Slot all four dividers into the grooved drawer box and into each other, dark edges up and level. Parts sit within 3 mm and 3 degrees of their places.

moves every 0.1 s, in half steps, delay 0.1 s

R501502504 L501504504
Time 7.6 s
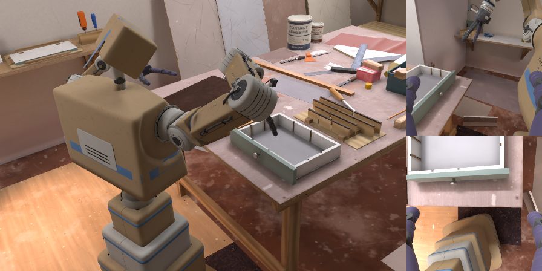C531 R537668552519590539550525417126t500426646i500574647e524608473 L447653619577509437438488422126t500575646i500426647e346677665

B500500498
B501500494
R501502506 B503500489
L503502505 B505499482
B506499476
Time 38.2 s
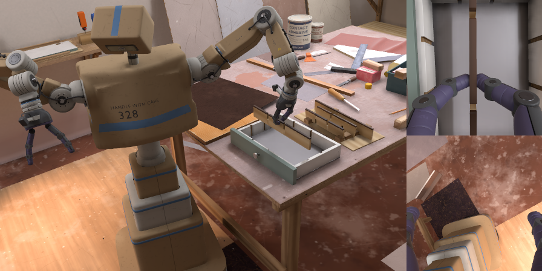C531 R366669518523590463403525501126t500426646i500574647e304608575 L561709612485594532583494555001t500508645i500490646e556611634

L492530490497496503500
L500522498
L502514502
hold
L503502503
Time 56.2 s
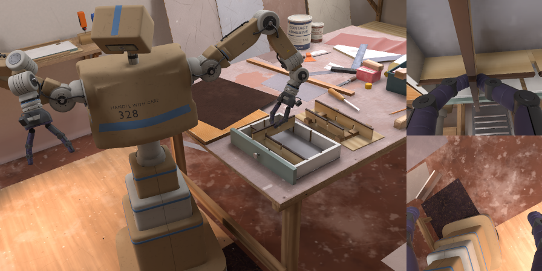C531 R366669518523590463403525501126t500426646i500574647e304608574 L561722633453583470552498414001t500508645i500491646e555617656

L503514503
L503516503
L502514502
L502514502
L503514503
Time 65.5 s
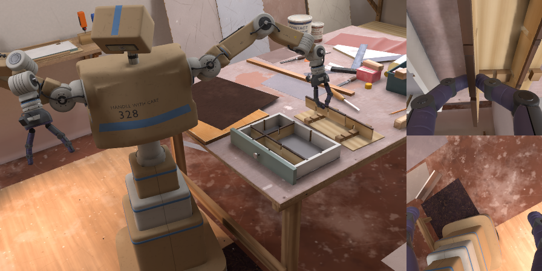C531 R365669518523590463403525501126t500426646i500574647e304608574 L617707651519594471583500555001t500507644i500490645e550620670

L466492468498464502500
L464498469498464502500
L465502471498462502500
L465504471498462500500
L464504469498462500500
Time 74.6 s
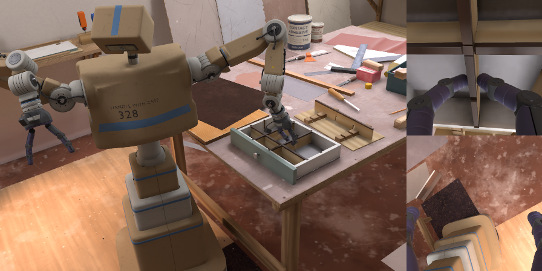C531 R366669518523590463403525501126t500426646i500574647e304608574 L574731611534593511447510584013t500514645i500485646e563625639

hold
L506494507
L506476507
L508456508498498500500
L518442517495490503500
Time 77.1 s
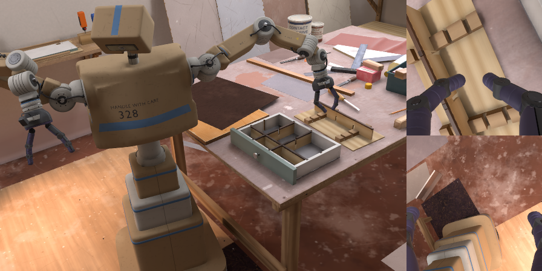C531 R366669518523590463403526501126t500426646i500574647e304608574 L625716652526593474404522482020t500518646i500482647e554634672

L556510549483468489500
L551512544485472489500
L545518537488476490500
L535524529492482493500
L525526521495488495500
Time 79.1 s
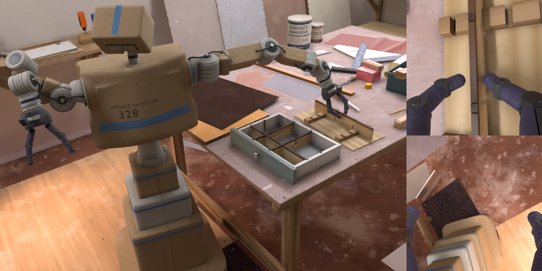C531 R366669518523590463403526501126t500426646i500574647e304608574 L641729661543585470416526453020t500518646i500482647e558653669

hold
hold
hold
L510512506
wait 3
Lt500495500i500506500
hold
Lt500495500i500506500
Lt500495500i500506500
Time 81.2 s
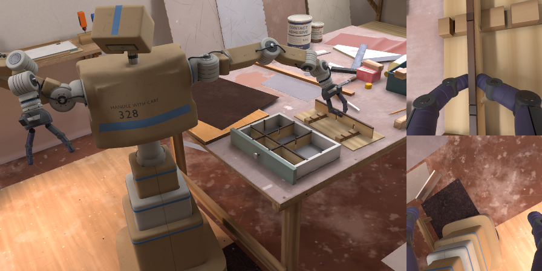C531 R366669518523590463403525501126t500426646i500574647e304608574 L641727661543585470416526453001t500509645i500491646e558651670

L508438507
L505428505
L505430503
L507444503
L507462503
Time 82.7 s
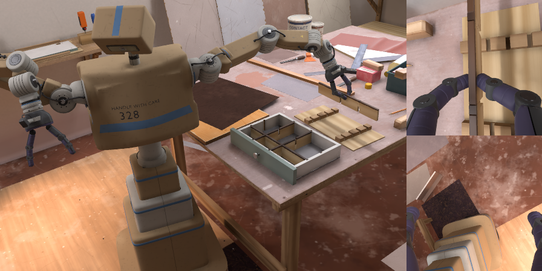C531 R369669512523590463403526501126t500426646i500574647e307608567 L644706654543585470416526453001t500509645i500491646e559639664

B536505500
B541506500
B546507500
B550508500
B553508500
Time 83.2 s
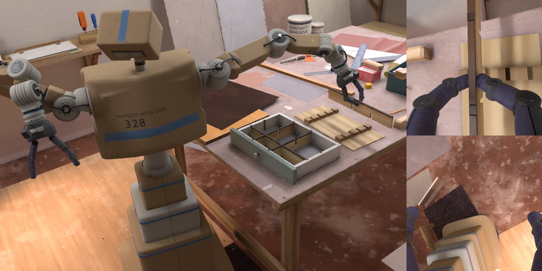C531 R377669495523590463403526501126t500426646i500574647e317608548 L653706637543585470416526453001t500509645i500491646e569639644

B554508500
B556508500
B557508500
B556508500
B556508500
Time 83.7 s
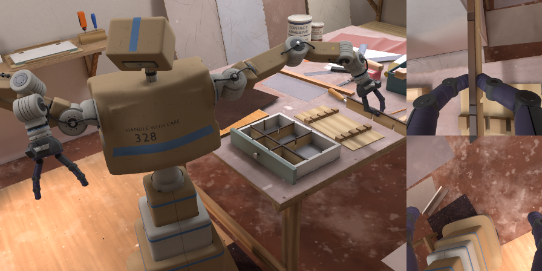C531 R390669468523590463403525501126t500426646i500574647e330608522 L666706611543585470416526453001t500509645i500491646e582639618

B555508500
B552507500
B549507500
B544506500
B540506500
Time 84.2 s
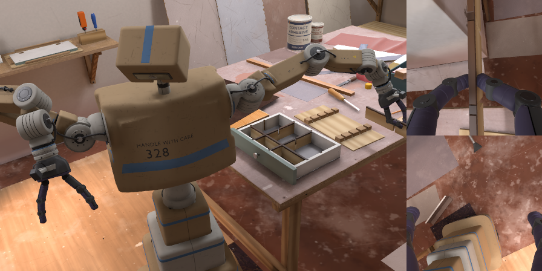C531 R403669444523590463403525501126t500426646i500574647e342608498 L678706586543585470416526453001t500509645i500491646e594639594

B534505500
B529504500
B522503500
B516502500
B510502500
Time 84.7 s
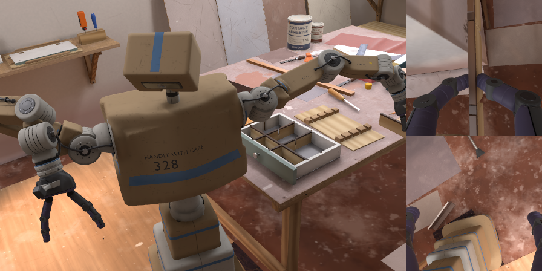C531 R409669430523590463403525501126t500426646i500574647e348608486 L685706572543585470416526453001t500509645i500491646e600639582

hold
hold
hold
R503500503
L507506503
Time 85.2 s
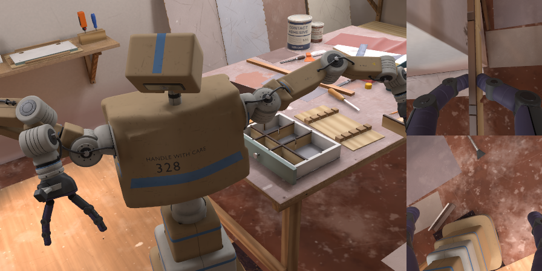C531 R410669429523590463403525501126t500426646i500574647e348608485 L686706571543585470416526453001t500509645i500491646e601639581

hold
hold
R503502505 L496504509500508500500
L485506516500518500500
R503500503 L472506523498526500500
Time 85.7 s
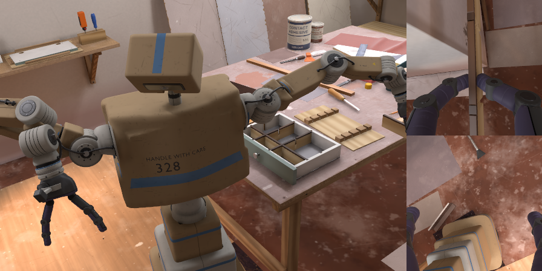C531 R410669429523590463403525501126t500426646i500574647e348608485 L684706571542585469414527456001t500509645i500491646e600638582

L465506528498534502500
L458506532498540502500
L454506535498544502500
L454506533498544502500
L454506533500544502500
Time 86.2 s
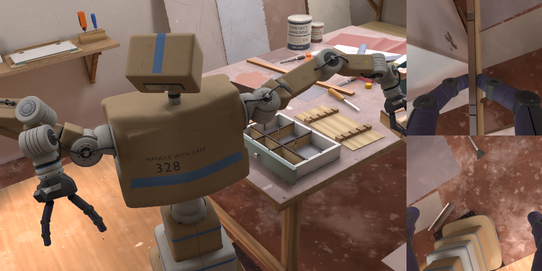C531 R410669429523590463403526501126t500426646i500574647e348608485 L672706577529585456404526487001t500509645i500491646e597638586

L454506535500544502500
L453506537500544502500
L454508535498544502500
L456508534500544502500
L456508534500544502500
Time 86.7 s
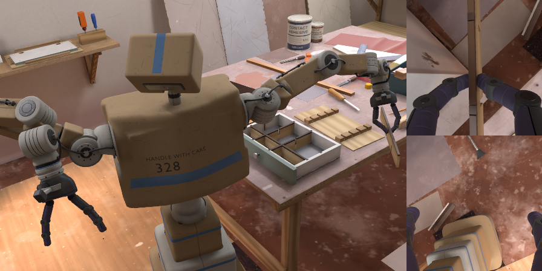C531 R410669429523590463403526501126t500426646i500574647e348608485 L658706584510586449407525525001t500509645i500491646e597640587

L455506537501546504500
L456506534501546504500
L456508534500544502500
L455508537500544502500
L455506537501544504500
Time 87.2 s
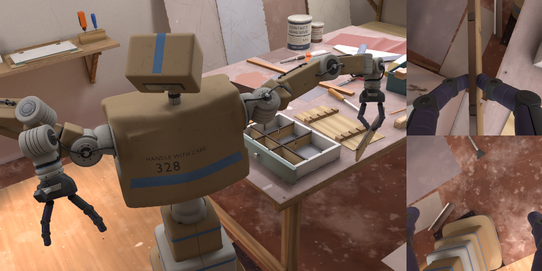C531 R410669429523590463403525501126t500426646i500574647e348608485 L643706590489586451424524560001t500509645i500491646e596641588

L456506534501546504500
L456508534500546502500
L454506535500544502500
L452506535500544502500
L452504533500546502500
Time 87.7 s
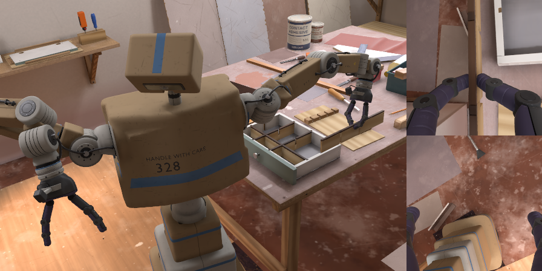C531 R410669429523590463403525501126t500426646i500574647e348608485 L627707598467586462457523587001t500509645i500491646e595636588

L454506531500546502500
L452504531500544502500
L450504532502544502500
L452504531502544502500
L451504529500544502500
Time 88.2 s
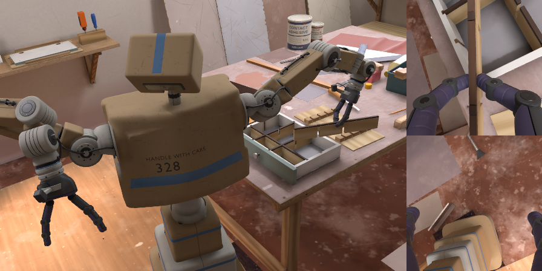C531 R410669429523590463403525501126t500426646i500574647e348608485 L614707604455587478492521597001t500509645i500491646e596626583

L451504529500544502500
L449502530500544500500
L449502528500544500500e528476422
L449502528500544500500
L447504528500544502500
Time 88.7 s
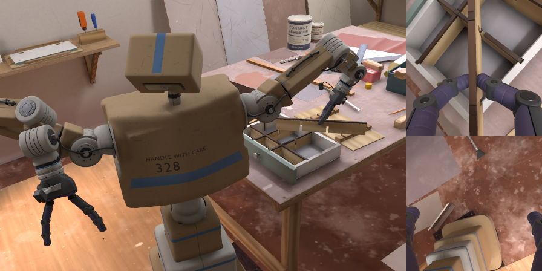C531 R410669429523590463403525501126t500426646i500574647e348608485 L600707610450587498531520593001t500509645i500491646e602622569

L447502530502542502500
L447502530502544500500
L447502530500544500500
L447502530502542500500
L451506527502542500500
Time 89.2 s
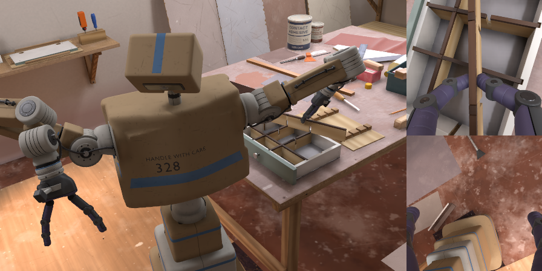C531 R410669429523590463403525501126t500426646i500574647e348608485 L584708617454587519567520571001t500509645i500491646e608628554

L456512524502536502500
L467518519500528502500
L481526514500518500500
L490530510500510500500
L497524505
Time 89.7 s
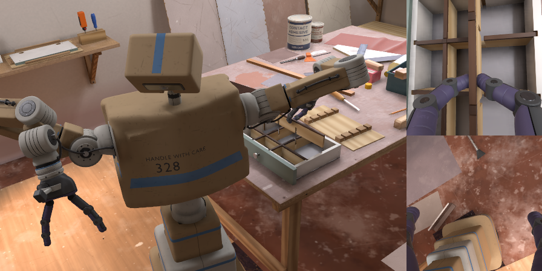C531 R410669429523590463403525501126t500426646i500574647e348608485 L576712621460587529581519555001t500509645i500491646e609631551

L503514503
hold
hold
hold
hold
hold
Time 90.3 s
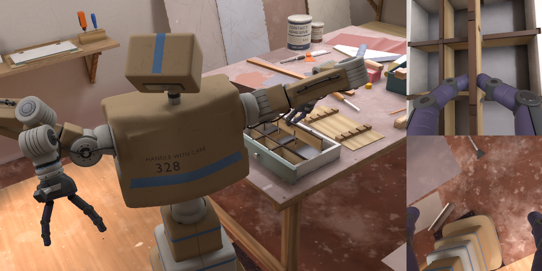C531 R410669429523590463403525501126t500426646i500574647e348608485 L576714621460587530582519554001t500509645i500491646e609632551

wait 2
L502504502502500498500
L502506502503498495500
L502508502
L503510503
L503512503
L501514504
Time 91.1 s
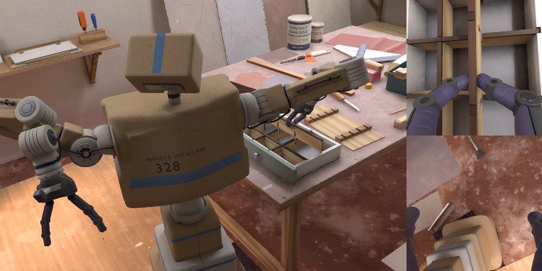C531 R410669429523590463403525501126t500426646i500574647e348608485 L576715620462587531582517555001t500509645i500491646e609632551

L501514504
L503514503
hold
hold
hold
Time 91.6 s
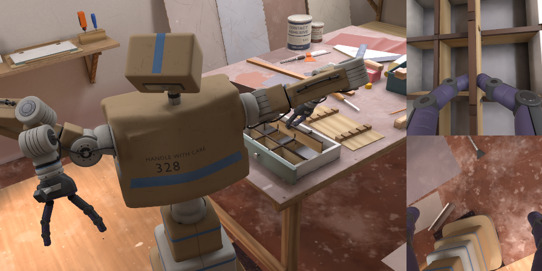C531 R410669429523590463403525501126t500426646i500574647e348608485 L576718620462587531582517555001t500509645i500491646e609633552

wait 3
L501504506
L501508506
L501512504
L503514503
L503514503
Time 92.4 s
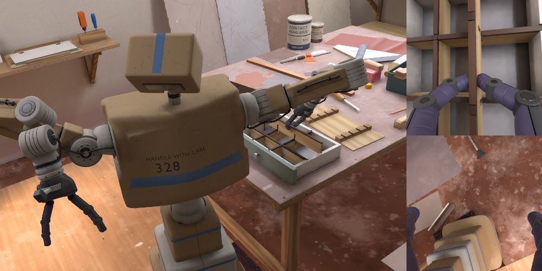C531 R410669429523590463403525501126t500426646i500574647e348608485 L576719621461587531582517555001t500509645i500491646e609633552

L503516503
L503516503
L503514503
L503514503
L501516504
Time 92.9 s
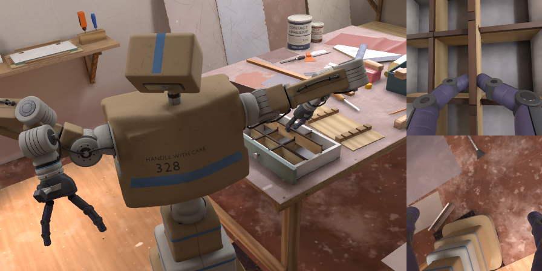C531 R410669429523590463403525501126t500426646i500574647e348608485 L576722621461587531582517555001t500509645i500491646e610635553

L503516503
L503514503
L503514503
L503514503
L503516503
